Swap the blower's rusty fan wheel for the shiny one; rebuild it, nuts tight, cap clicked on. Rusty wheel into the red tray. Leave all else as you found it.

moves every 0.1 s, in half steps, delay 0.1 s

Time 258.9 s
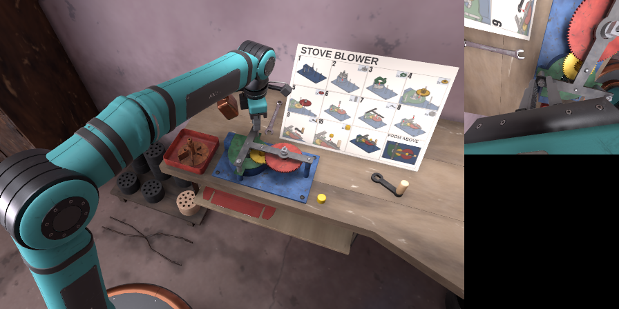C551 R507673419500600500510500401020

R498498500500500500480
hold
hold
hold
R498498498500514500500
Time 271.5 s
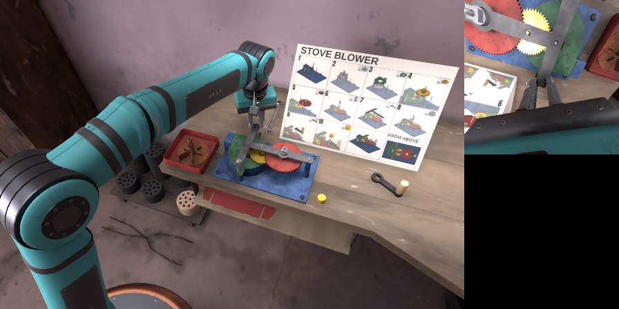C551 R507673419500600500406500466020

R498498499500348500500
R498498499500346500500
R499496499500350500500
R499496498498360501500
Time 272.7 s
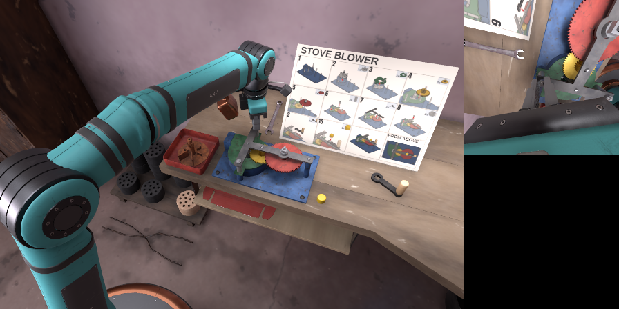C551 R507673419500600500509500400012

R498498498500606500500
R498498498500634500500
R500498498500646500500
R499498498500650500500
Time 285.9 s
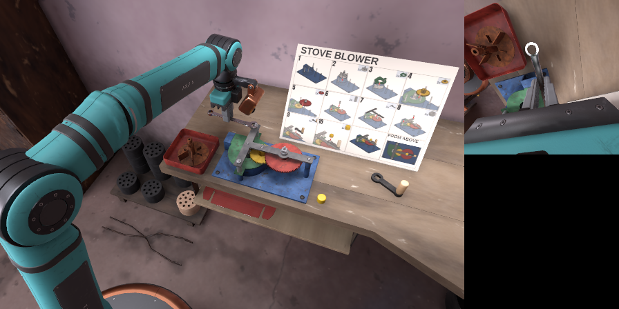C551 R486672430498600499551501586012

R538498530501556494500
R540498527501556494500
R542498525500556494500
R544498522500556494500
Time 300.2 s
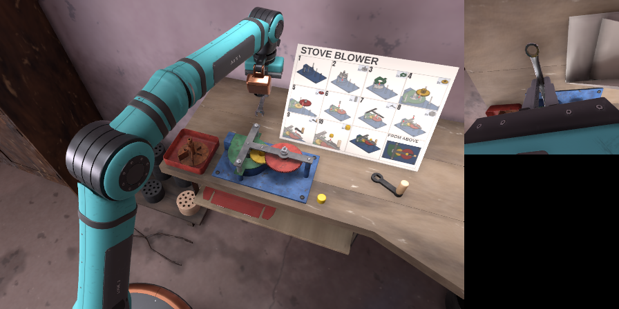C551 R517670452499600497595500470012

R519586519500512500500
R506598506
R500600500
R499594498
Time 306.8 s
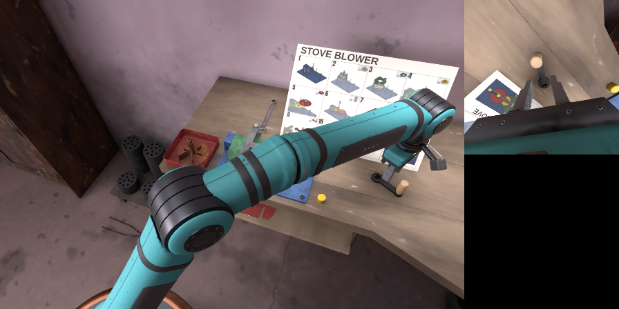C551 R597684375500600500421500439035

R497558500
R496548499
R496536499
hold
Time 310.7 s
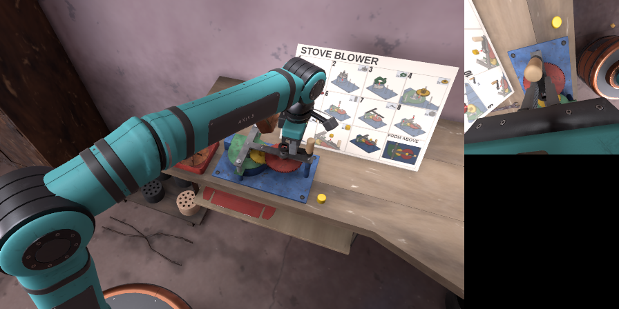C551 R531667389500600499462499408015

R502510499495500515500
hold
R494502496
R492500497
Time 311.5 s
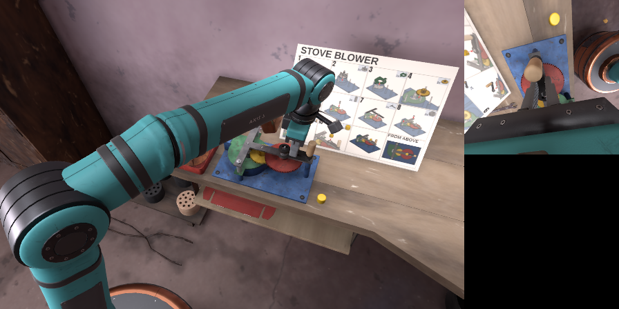C551 R532670388493600497462494408015

R498502501505498487500
R498502501505498487500
R498502501
hold
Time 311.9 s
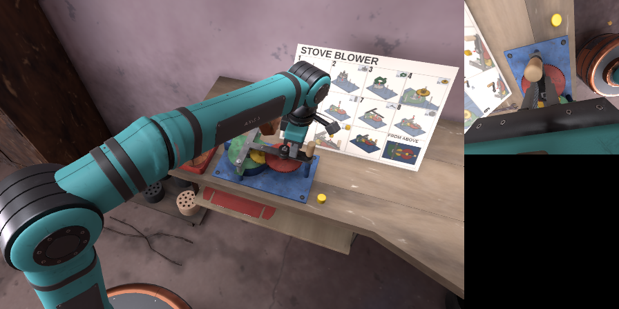C551 R532670389498600499462498407015

R498500501501500497500
hold
hold
hold
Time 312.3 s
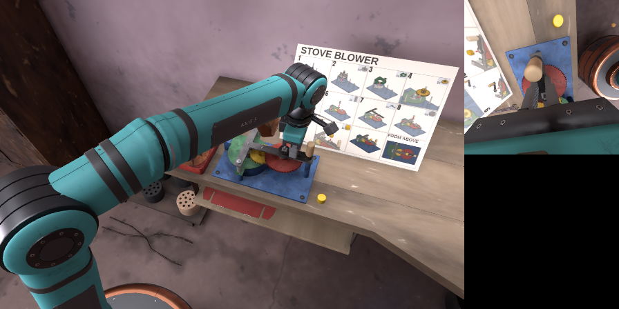C551 R532671389500600500462500407015

R497498499500500500519
hold
hold
hold
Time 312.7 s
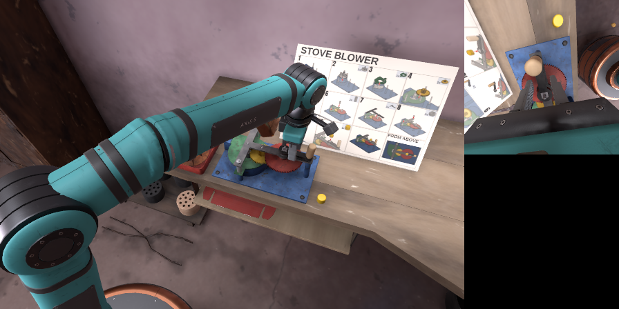C551 R532671389500600500462500407034

R499486498
R499466498
R491452482502496499500
R476450458502490499500
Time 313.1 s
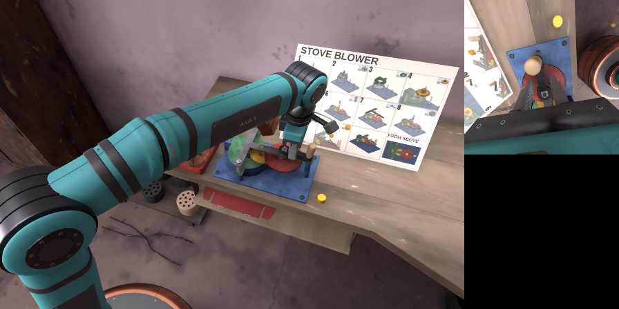C551 R532668388500600500463500407034

R464462426500480500506
R458482398500472500500
R474504386500462500500
R501526389500454500500
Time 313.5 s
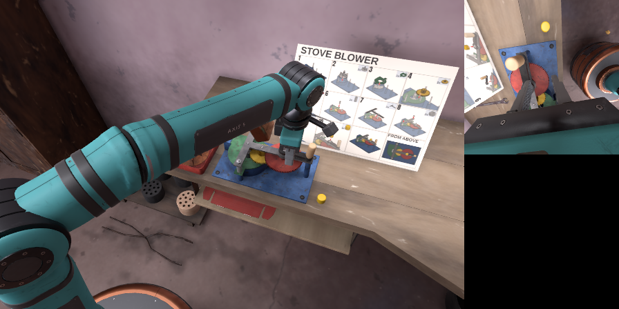C551 R527664375500600500475500403040

R538542407500450500500
R573554437498452500500
R597558466498458500500
R608558490498464500500
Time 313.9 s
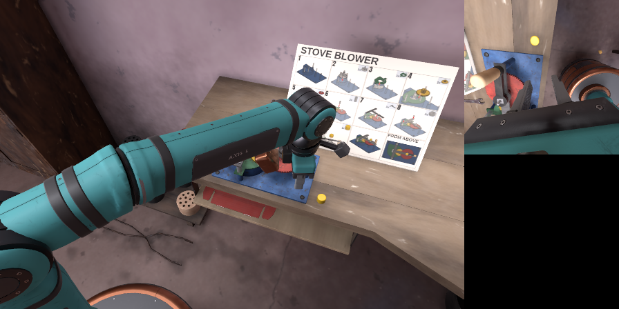C551 R535671364500600501500501400040

R596554502500472500500
R574546506500482498500
R546534506500490498500
hold
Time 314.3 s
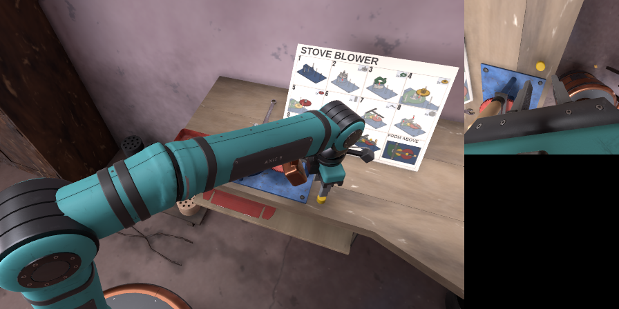C551 R548679364500600500512500401040

hold
R502500500
hold
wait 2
R498520500
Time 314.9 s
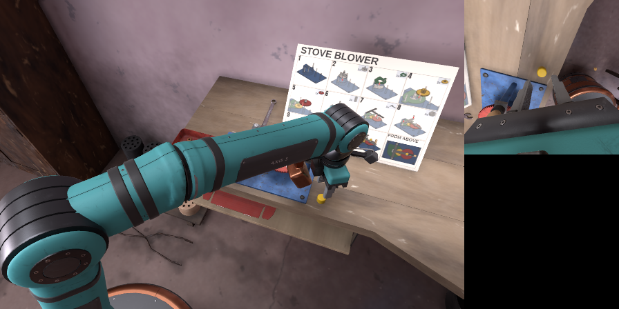C551 R549680365500600500513500401040

R498544500
R498566500
R498572500
R498562500
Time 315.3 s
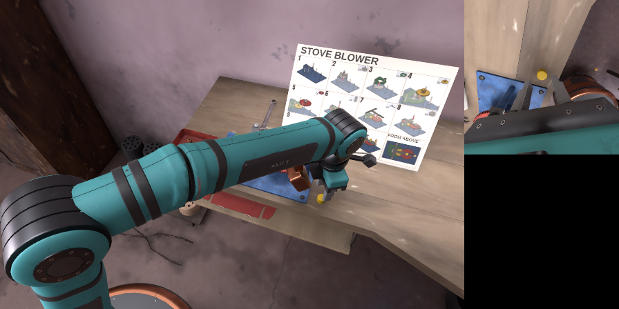C551 R550687365500600500513500401040

R498546500
R498526500
hold
R498502500
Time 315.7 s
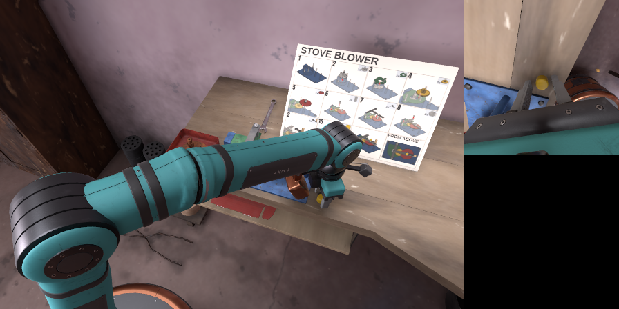C551 R550695365500600500513500401040

R498498500500498500474
R498498500
hold
hold
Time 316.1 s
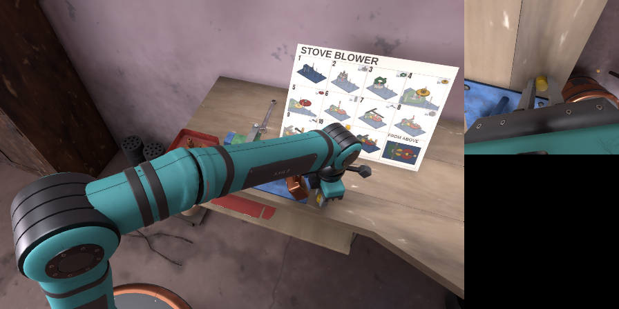C551 R550695365500600500514500401023

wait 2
R496472499
R494444499
R486410502
R475388505
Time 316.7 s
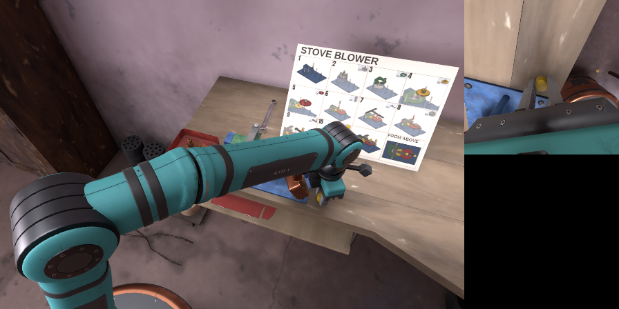C551 R550692365500600500514500401023

R458380510
R441380516
R423392528
R413406542
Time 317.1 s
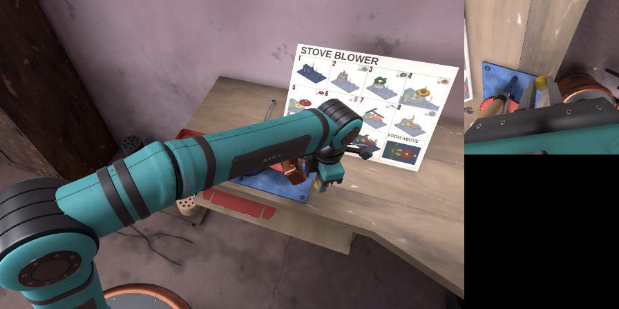C551 R543673366500600500514500401023

R410428562
R416446583
R432468599
R449486606
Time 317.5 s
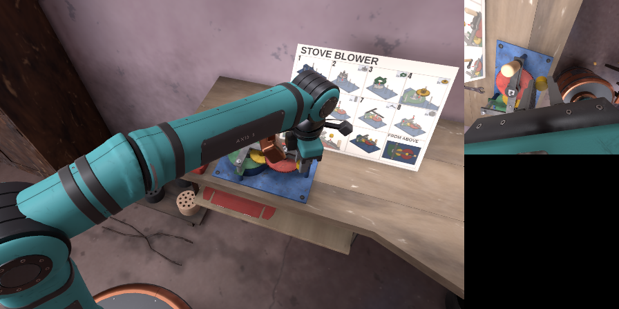C551 R531662376500600500514500401023

R467502592
R480510572
R488508543
hold
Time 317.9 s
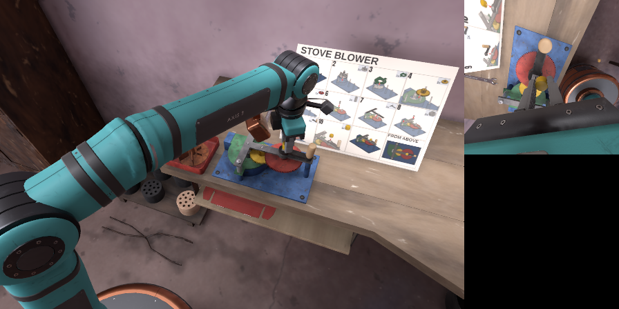C551 R525662390500600500514500401023

R497502508
hold
hold
hold
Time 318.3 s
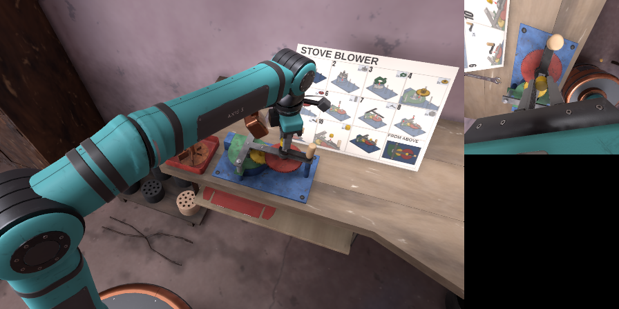C551 R525663391500600500514500401023

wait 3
R500498498
hold
hold
R498506498
R498514498
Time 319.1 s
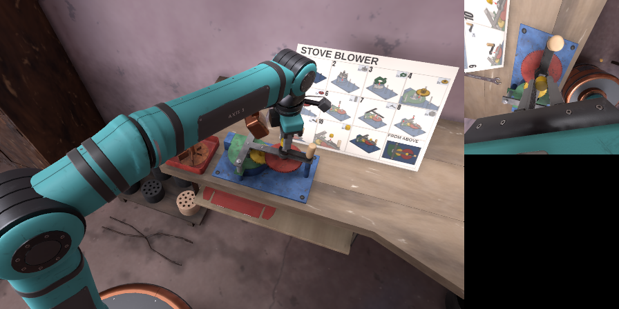C551 R525663391500600500514500401023

R498520498
R498520498
R498518500
R498518500
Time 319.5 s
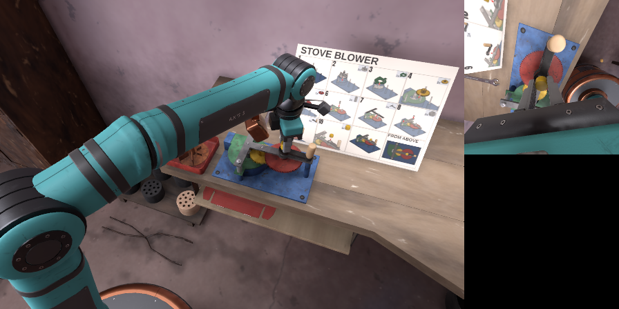C551 R525667391500600500514500401023

R498520498
R498518498
R498514498
R498512498
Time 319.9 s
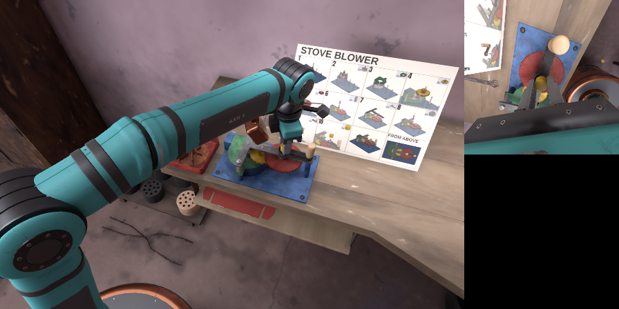C551 R525668391500600500514500401023

hold
hold
R498506498
R498502498500500500517
R498500498
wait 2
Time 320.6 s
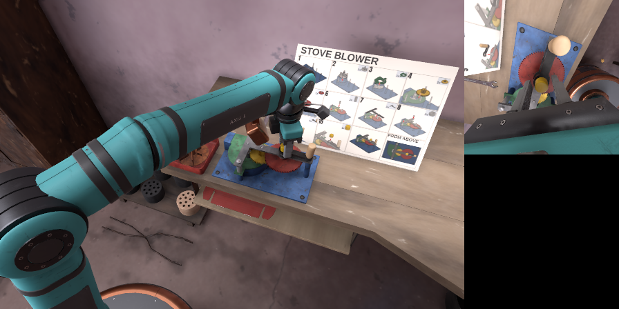C551 R525669391500600500514500401040

R498490498
R498474500
R498450500
R498420500
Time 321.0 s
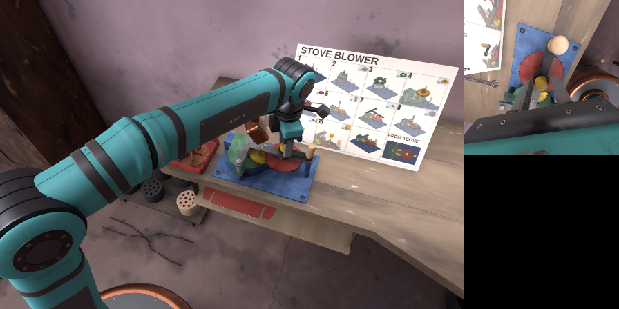C551 R525666391500600500514500401040

R498398500
R498388498
R498390498
R498406498
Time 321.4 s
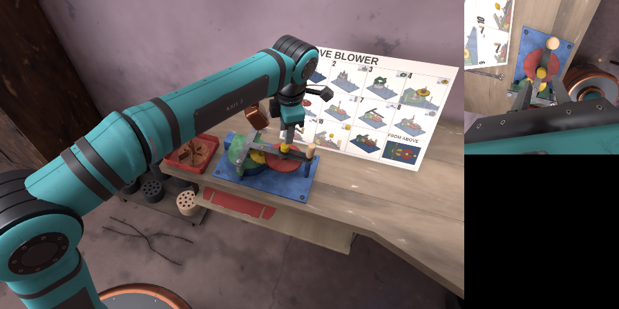C551 R525651391500600500514500401040

R498428500
R498456500
hold
hold
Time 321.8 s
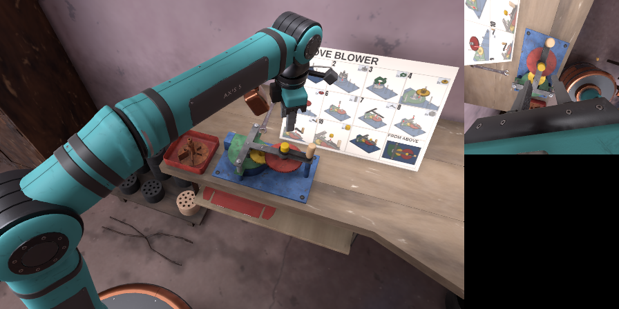C551 R525642391500600500514500401040

hold
hold
hold
hold
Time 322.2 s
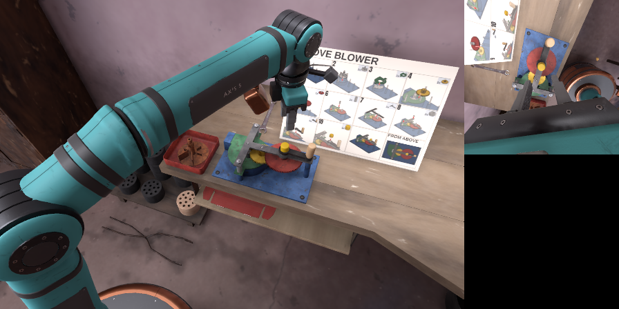C551 R525642391500600500514500401040

hold
hold
hold
hold
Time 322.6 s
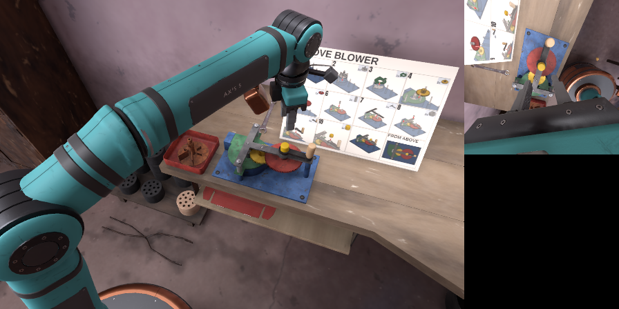C551 R525642391500600500514500401040

done
